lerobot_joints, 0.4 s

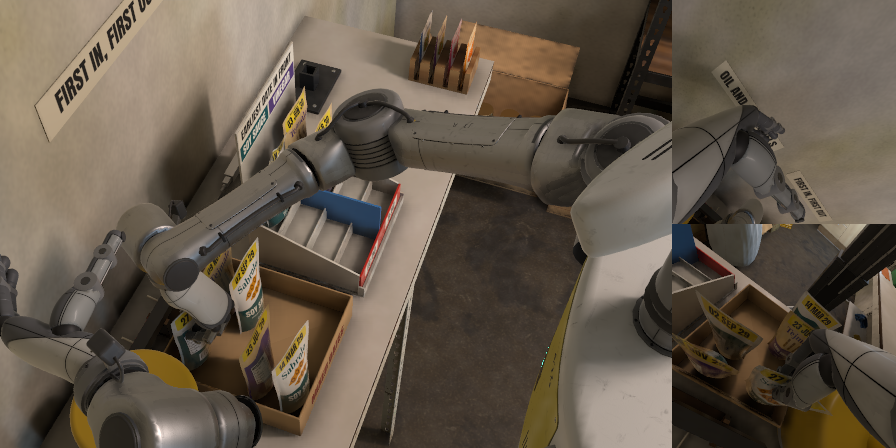R joints 60 29 -68 77 81 -91 -122, 646 -127 148, 34 -1 -94, -94 2 -34, 2, tips 16 36 135, 25 54 136, 7 55 136, -11 53 132. L joints 39 39 -25 138 19 -68 144, 621 93 639, 43 -90 2, -88 -42 24, 104, tips 9 10 133, 25 -112 135, 7 -113 135, -11 -113 131. Torso joints 938. Base. Camera 199 435 1294, 21 -57 -79, -94 -35 0
{"right_j1.pos": 59.5, "right_j2.pos": 28.9, "right_j3.pos": -68.1, "right_j4.pos": 77.4, "right_j5.pos": 81.1, "right_j6.pos": -90.6, "right_j7.pos": -121.7, "right_grip.pos": 2, "right_thumb_x.pos": 16.1, "right_thumb_y.pos": 36.4, "right_thumb_z.pos": 134.8, "right_index_x.pos": 25.4, "right_index_y.pos": 54.4, "right_index_z.pos": 135.8, "right_middle_x.pos": 6.8, "right_middle_y.pos": 55.4, "right_middle_z.pos": 136.5, "right_ring_x.pos": -11.3, "right_ring_y.pos": 52.5, "right_ring_z.pos": 131.6, "left_j1.pos": 38.8, "left_j2.pos": 39.0, "left_j3.pos": -24.7, "left_j4.pos": 137.8, "left_j5.pos": 18.8, "left_j6.pos": -68.2, "left_j7.pos": 143.6, "left_grip.pos": 100, "left_thumb_x.pos": 8.8, "left_thumb_y.pos": 9.9, "left_thumb_z.pos": 133.1, "left_index_x.pos": 24.9, "left_index_y.pos": -112.5, "left_index_z.pos": 134.8, "left_middle_x.pos": 6.5, "left_middle_y.pos": -112.5, "left_middle_z.pos": 135.3, "left_ring_x.pos": -11.4, "left_ring_y.pos": -113.2, "left_ring_z.pos": 131.3, "t1.pos": 937.8, "forward.pos": 0.0, "left.pos": 0.0, "turn_left.pos": 0.0}

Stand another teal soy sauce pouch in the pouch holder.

{"right_j1.pos": 63.7, "right_j2.pos": 34.8, "right_j3.pos": -62.9, "right_j4.pos": 89.4, "right_j5.pos": 87.2, "right_j6.pos": -98.1, "right_j7.pos": -113.3, "right_grip.pos": 0, "right_thumb_x.pos": 17.3, "right_thumb_y.pos": 46.0, "right_thumb_z.pos": 132.4, "right_index_x.pos": 24.4, "right_index_y.pos": 50.8, "right_index_z.pos": 134.6, "right_middle_x.pos": 6.1, "right_middle_y.pos": 51.6, "right_middle_z.pos": 134.6, "right_ring_x.pos": -11.3, "right_ring_y.pos": 51.9, "right_ring_z.pos": 131.0, "left_j1.pos": 38.8, "left_j2.pos": 39.0, "left_j3.pos": -24.7, "left_j4.pos": 137.8, "left_j5.pos": 18.8, "left_j6.pos": -68.2, "left_j7.pos": 143.6, "left_grip.pos": 100, "left_thumb_x.pos": 8.8, "left_thumb_y.pos": 9.9, "left_thumb_z.pos": 133.1, "left_index_x.pos": 24.9, "left_index_y.pos": -112.5, "left_index_z.pos": 134.8, "left_middle_x.pos": 6.5, "left_middle_y.pos": -112.5, "left_middle_z.pos": 135.3, "left_ring_x.pos": -11.4, "left_ring_y.pos": -113.2, "left_ring_z.pos": 131.3, "t1.pos": 937.8, "forward.pos": -0.1, "left.pos": 0.0, "turn_left.pos": 0.0}
